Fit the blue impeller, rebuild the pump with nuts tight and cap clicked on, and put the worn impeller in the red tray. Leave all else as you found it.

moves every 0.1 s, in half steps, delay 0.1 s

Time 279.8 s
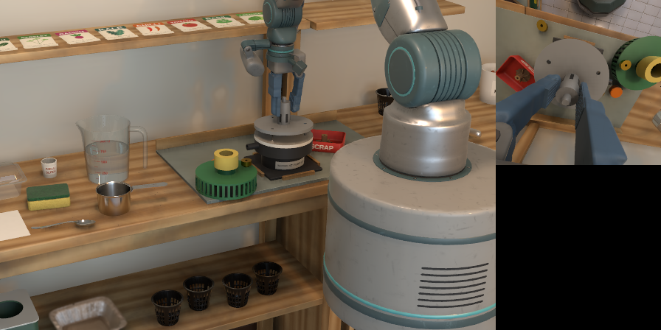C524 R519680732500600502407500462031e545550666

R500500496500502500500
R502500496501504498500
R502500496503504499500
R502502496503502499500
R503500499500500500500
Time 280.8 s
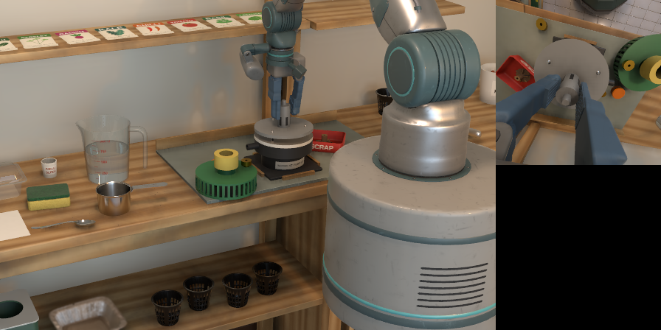C524 R519682732500600505408502462031e544550666

R503506499
R501506498499500502500
R501504498
R503504499
R503504499
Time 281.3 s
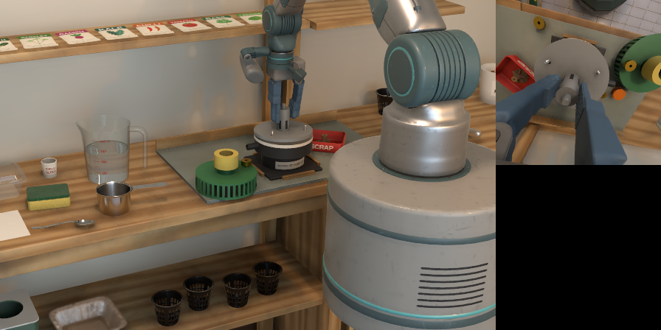C524 R519684732500600504408501462031e544552667

R502504496499500502500
R501504498499500502500
R501504498
R501504498501500503500
R501504498
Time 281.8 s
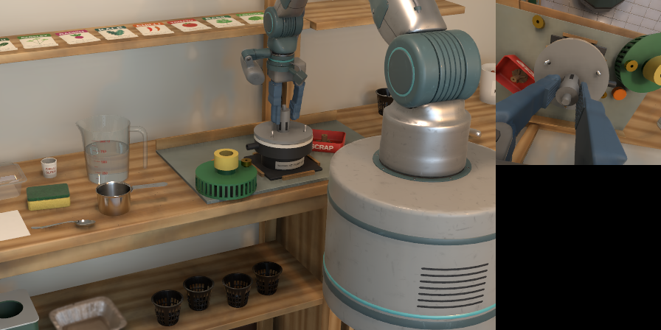C524 R519685732499600505408501462031e544552667

R503504499502502501500
hold
hold
R501496498500500500500
hold
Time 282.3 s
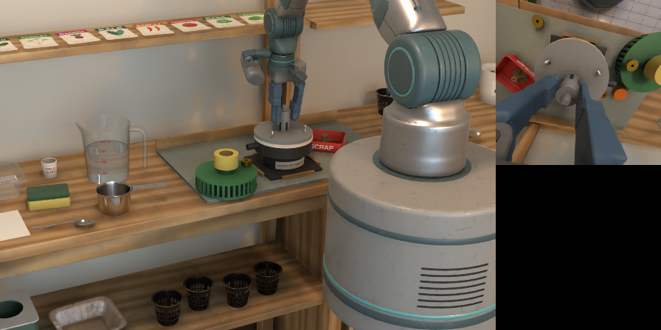C524 R519685732498600506407501463031e544552667

hold
hold
hold
R501498498500500500516
hold
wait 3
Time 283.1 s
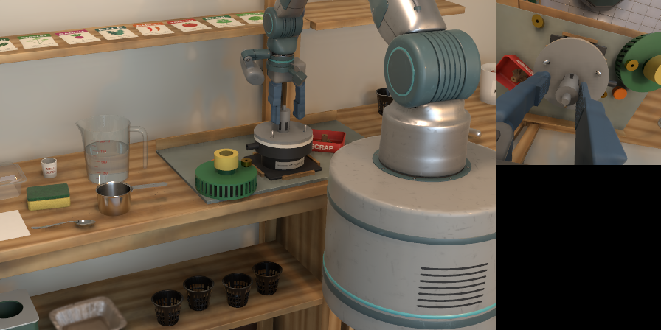C524 R519685732499600506407501462047e544551667

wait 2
R495496496
R490494494
R492486494
R500474496
R503456497
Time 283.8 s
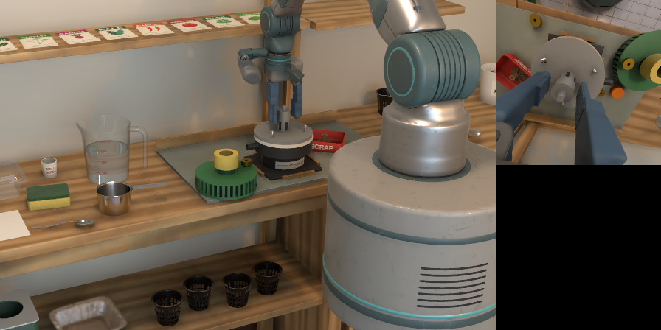C524 R517684731499600506407501462047e543551666

R503442499
R501436498
R504442495
R512462492500496500500
R523482486498490499487
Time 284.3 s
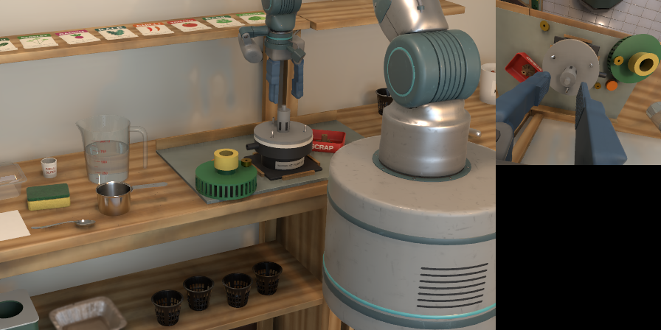C524 R518670731499600506407501462047e545543661

R538504477498484499500
R552516467498480499500
R565524459496476498500
R569528458496472498500
R571536461497470498500
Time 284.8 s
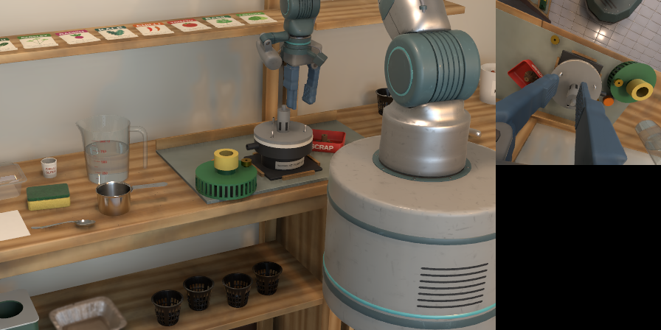C524 R530673723498600504416501446034e551539659

R569548467497472498500
R563562480497474498500
R556576493498476499500
R548582501499478499500
R544582505499480499500
